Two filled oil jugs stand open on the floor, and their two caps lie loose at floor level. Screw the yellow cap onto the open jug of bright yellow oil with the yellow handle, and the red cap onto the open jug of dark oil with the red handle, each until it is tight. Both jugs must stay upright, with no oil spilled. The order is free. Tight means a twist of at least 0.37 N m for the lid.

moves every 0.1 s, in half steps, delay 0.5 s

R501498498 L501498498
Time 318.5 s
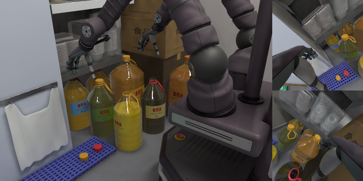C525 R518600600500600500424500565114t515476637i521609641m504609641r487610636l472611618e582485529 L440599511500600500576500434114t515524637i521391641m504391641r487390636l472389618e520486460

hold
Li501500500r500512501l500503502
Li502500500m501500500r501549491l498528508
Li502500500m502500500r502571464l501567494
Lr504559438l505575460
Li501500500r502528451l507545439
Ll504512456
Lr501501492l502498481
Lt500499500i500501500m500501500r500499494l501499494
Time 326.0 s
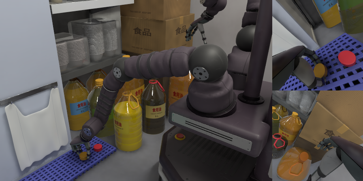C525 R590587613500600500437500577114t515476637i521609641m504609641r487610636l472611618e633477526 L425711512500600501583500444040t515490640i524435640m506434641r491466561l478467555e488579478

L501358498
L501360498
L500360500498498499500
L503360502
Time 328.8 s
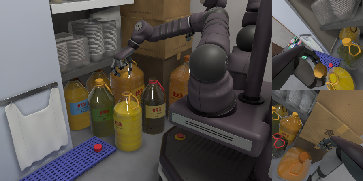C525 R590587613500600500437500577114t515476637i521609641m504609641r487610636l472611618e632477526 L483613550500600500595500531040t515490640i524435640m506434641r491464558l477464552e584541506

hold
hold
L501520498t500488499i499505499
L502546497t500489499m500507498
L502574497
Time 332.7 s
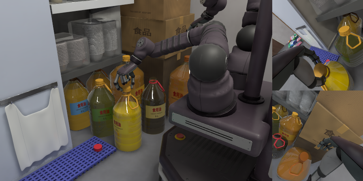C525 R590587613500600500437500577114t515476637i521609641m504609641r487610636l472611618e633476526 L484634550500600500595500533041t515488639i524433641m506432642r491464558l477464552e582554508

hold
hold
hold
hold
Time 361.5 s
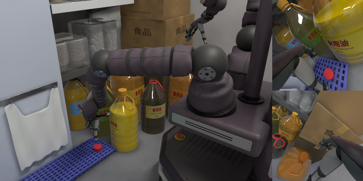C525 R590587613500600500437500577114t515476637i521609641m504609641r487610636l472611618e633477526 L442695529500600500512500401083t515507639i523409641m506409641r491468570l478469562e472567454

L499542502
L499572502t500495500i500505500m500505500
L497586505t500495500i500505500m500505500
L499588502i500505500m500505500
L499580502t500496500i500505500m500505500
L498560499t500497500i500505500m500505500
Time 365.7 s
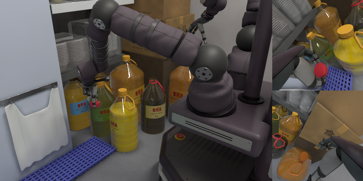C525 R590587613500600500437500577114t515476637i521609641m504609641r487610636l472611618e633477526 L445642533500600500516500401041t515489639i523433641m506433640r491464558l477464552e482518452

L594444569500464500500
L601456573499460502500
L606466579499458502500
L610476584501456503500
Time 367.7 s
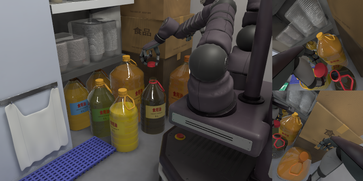C525 R590587613500600500437500577114t515476637i521609641m504609641r487610636l472611618e632476526 L522613590500600500594500465041t515489639i523433641m506433640r491464558l477464552e588532501

hold
L498522499
L500546500t501489499i500505499m500506498
L500574500
L502584501t501490499m500505498
L500576500
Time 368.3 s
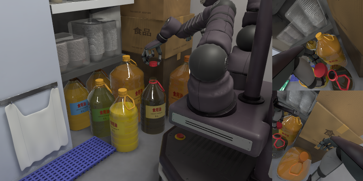C525 R590587613500600500437500577114t515476637i521609641m504609641r487610636l472611618e632476526 L523613591500600500594500466041t515489639i523433641m506433640r491464558l477464552e587532502

L500558500
L500532500i499504499
hold
hold
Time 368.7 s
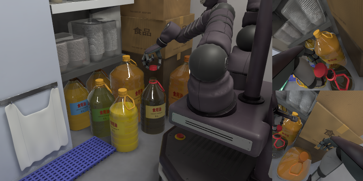C525 R590587613500600500437500577114t515476637i521609641m504609641r487610636l472611618e632477526 L523623591500600499594500466041t515489639i524433641m506433640r491464558l477464552e587538503

hold
hold
hold
hold
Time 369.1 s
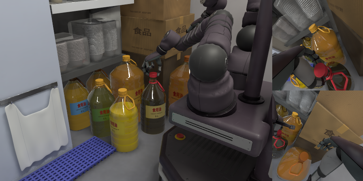C525 R590587613500600500437500577114t515476637i521609641m504609641r487610636l472611618e632476526 L523631591500600499594500466041t515489639i524433641m506433640r491464558l477464552e587543505

L499500497
L499504497
L499508497
L499510497
L499510497
L501510498e494498501
L500512500
L500512500
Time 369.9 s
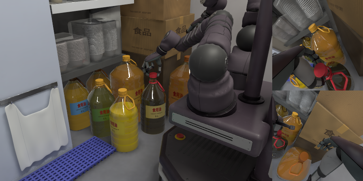C525 R590587613500600500437500577114t515476637i521609641m504609641r487610636l472611618e632476526 L523632591500600499594500466041t515489639i524433641m506433640r491464558l477464552e587543505

L501512498
L501512498
L501510498
L500510500
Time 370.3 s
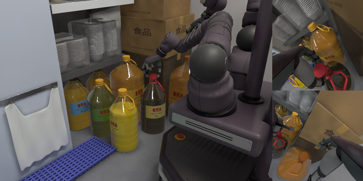C525 R590587613500600500437500577114t515476637i521609641m504609641r487610636l472611618e632476526 L523634591500600499594500466041t515489639i524433641m506433640r491464558l477464552e587543505

L500508500
hold
hold
L501502498500502500500
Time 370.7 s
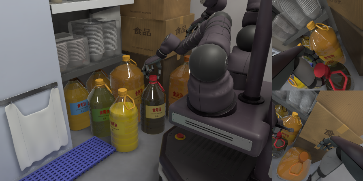C525 R590587613500600500437500577114t515476637i521609641m504609641r487610636l472611618e632476526 L523636591500600499594500466041t515489639i524433641m506433640r491464558l477464552e586545505

L501500498500516500500
L501500498500532500500
L501500498500554500500
L500502500500572500500
L501502498500582500500t499491499i499505499m501505499
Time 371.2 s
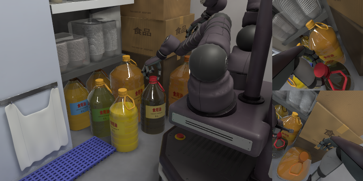C525 R590587613500600500437500577114t515476637i521609641m504609641r487610636l472611618e632476526 L523637591500600500594500466041t515489639i524433641m506433640r491464558l477464552e586545506

L501502498501586498500
L501502498501588498500
L504502498501588498500
L504502498502588501500
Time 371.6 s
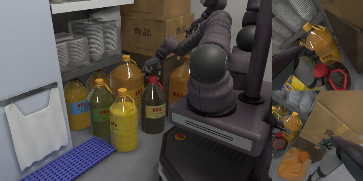C525 R590587613500600500437500577114t515476637i521609641m504609641r487610636l472611618e632476526 L523637591500600499583500444041t516489639i524433641m506433640r491464558l477464552e585539505

L504502498502588501500
L505502496500588500500
L505502496500588500500
L505502496500588500500
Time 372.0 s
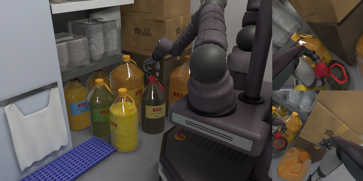C525 R590587613500600500437500577114t515476637i521609641m504609641r487610636l472611618e633476526 L523637592500600499546499411041t516489639i524433641m507433640r491464558l477464552e568525505

L505500496501588498500
L502500497501588498500
L500498496503588499500t505491500
L500498496503588499500
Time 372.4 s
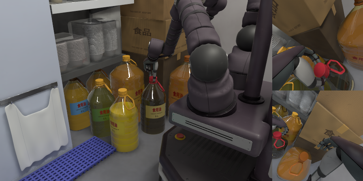C525 R590587613500600500437500577114t515476637i521609641m504609641r487610636l472611618e633477526 L524638592498600499498499400041t514489639i524433641m507433640r491464558l477464552e538519501

L500496496501588498500
L500498496501588498500
L501498494501586498500
L500500493501576498500
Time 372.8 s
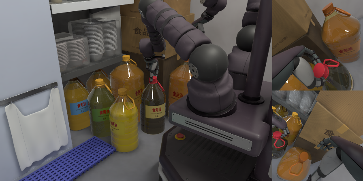C525 R590587613500600500437500577114t515476637i521609641m504609641r487610636l472611618e633477526 L524638592497600500456499410041t511489639i523434640m506433640r491464558l477464552e505533492

L500500493498562499500
L500500496498540499500
L500500496
hold
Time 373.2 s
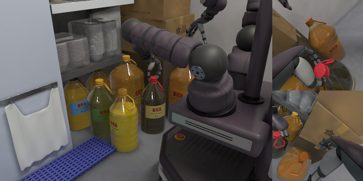C525 R590587613500600500437500577114t515476637i521609641m504609641r487610636l472611618e633477526 L524637592497600502419499442042t516490640i523434641m507434640r491464558l477464552e498553492

hold
hold
L501498498500500500500
hold
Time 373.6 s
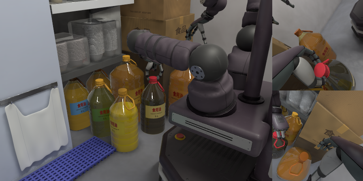C525 R590587613500600500437500577114t515476637i521609641m504609641r487610636l472611618e633476526 L524638592498600503404499472041t516490640i523433641m507434641r491464558l477464552e504560497

hold
Lt500490499i500504499
hold
hold
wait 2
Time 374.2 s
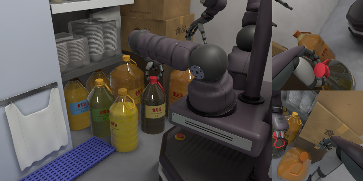C525 R590587613500600500437500577114t515476637i521609641m504609641r487610636l472611618e632476526 L524638592498600503404499473041t516490640i524433641m507433641r491464558l477464552e505560497

Lt500491499i499503499
Lt500496500i500502500m500502500
L499500497500498500500t500501500i500499500m500499500
L499500497500494500500t500502500i500498500m500498500
L499500497500488500500t500504500i500495500m500496500
L498498499501466498500t500508500i500489500m500488500r500502503l501502503
L500498500501440498500t500505500i500491500m500490500r500502506l501502505
L500498500502416497500t500499500r500502506l500502505
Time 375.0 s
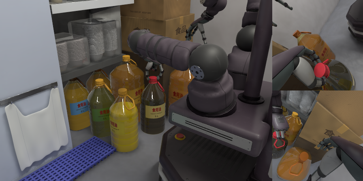C525 R590587613500600500437500577114t515476637i521609641m504609641r487610636l472611618e632476526 L524638592498600503404499473042t515490640i524433641m507433641r491464558l477464552e505560497

L503500499502402497500m500499500r500501507l500501506
L501500498502402497500r500502506l500502505
L502500497502412497500r500502505l501502504
L499498497504422498500
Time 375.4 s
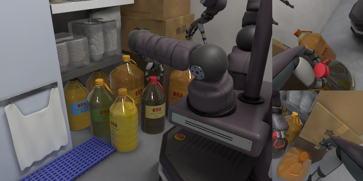C525 R590587613500600500437500577114t515476637i521609641m504609641r487610636l472611618e633477526 L524638592498600503407499463057t515497640i524425641m507425641r491465559l477465553e500557494

L498498499504426498500r500500501l500500501
L497494501504426498500l500500501
L493490503503426499500
L492488505503422499500
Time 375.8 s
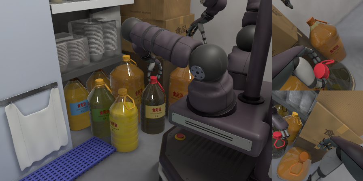C525 R590587613500600500437500577114t515476637i521609641m504609641r487610636l472611618e633477526 L525638592498600501444500417058t515494640i524422641m507421641r491468569l478468561e501537491

L494490506503412502500
L497492505503400502500
L499492506503390502500
L500490507504382500500
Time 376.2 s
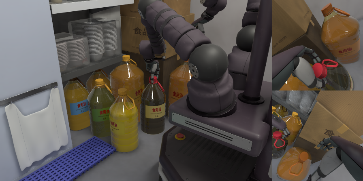C525 R590587613500600500437500577114t515476637i521609641m504609641r487610636l472611618e633477526 L525639591499600501483501401057t515494640i524422641m507421641r491468570l478468562e527521499

L504492505504380500500e679628499
L507494504503380499500e619620498
L506498501498400499500e555588503
L501500498494426499500
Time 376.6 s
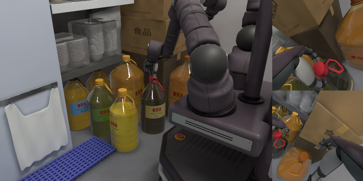C525 R590587613500600500437500577114t515476637i521609641m504609641r487610636l472611618e632476526 L523639591499600501529502404057t515494640i524422641m507421641r491468570l478468563e564524505

L499502497494456499500
hold
hold
hold
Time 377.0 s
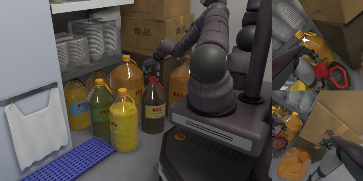C525 R590587613500600500437500577114t515476637i521609641m504609641r487610636l472611618e632476526 L523637593500600503582502443058t515494640i524422641m507421641r491468570l478468563e586541505

hold
hold
L501498498
Lt500495500i500506500m500506500
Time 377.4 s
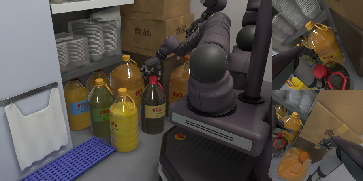C525 R590587613500600500437500577114t515476637i521609641m504609641r487610636l472611618e633476526 L523638592500600501594500466058t515494640i524422641m507421641r491468570l478468563e585545506

hold
Li500506500m500506500
Lt500502500i500506500m500506500
Li500506500m500506500
Li500506500m500506500
Li500506500m500506500
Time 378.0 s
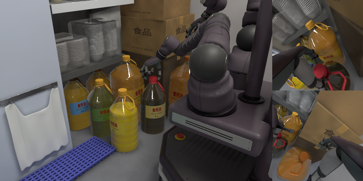C525 R590587613500600500437500577114t515476637i521609641m504609641r487610636l472611618e633476526 L523638592500600500594500467050t515492640i524426641m507426641r491468570l478468563e585545506

Li500506500m500501500
L501498498t500496499i499502499m500502498
Lt500491499i499503498m500504498r500500498l500500498
Lt500489499i499504498m500505498r500500496l500500497
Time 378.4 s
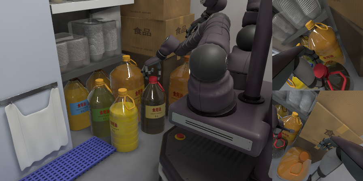C525 R590587613500600500437500577114t515476637i521609641m504609641r487610636l472611618e633476526 L523638592500600500594500467045t515493640i524433641m507433641r491468570l478468563e585545506

Lt500491499i499505498
L501498498500506500500t500494500i499505499r500499496l500499497
L500498500500520500500t500495500i499504499m499504499r500499496l500499497
L500498500500538500500l500499497
L500498500500560500500r500499497l500499497
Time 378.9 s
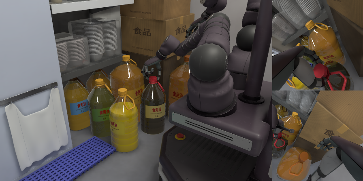C525 R590587613500600500437500577114t515476637i521609641m504609641r487610636l472611618e633476526 L523638592500600500594500467041t515491640i524435641m507434641r491468568l478468561e585545506

L501498498500574500500
L501498498500584500500
L501498498500586500500t498493499r500498498l499499498
L501498498502588501500t497492499i500505499m500504499
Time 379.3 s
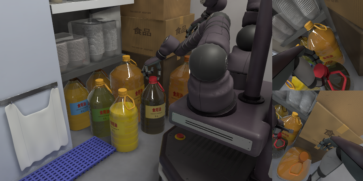C525 R590587613500600500437500577114t515476637i521609641m504609641r487610636l472611618e633476526 L523638592500600500591500458042t516491640i524435641m506434641r491467563l478467557e585543506

L502498497502588501500t497491499r500499498
L502498497500588500500r500499498l500499499
L501498498500588500500t497492499l500499499
L499498497501588498500m500505498l500499499
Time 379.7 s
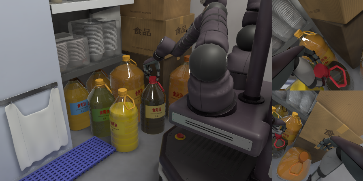C525 R590587613500600500437500577114t515476637i521609641m504609641r487610636l472611618e633476526 L523638593500600499559499419042t516491640i523435641m506434641r491465560l477466554e577532505

L499498497501588498500
L499498497501588498500
L498496499502582501500
L496494500503570499500
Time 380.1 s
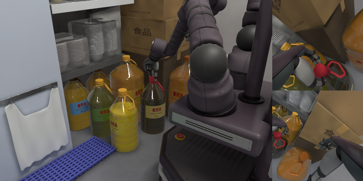C525 R590587613500600500437500577114t515476637i521609641m504609641r487610636l472611618e633476526 L524638592499600499513499401041t515490640i524435641m506434641r491464558l477465553e552521504

L493494500503560499500
L493494500501552498500
L494494499500550500500
L496494500500548500500
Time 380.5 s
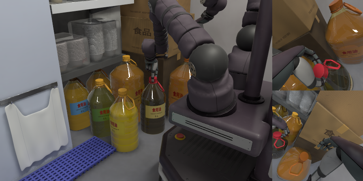C525 R590587613500600500437500577114t515476637i521609641m504609641r487610636l472611618e633476526 L525638592498600499465498406041t513491640i524436641m506434640r491463558l477464552e516525496

L496494500500550500500
L497496498501550498500
L497496498501546498500t492491499m501503499
L498496496501536498500
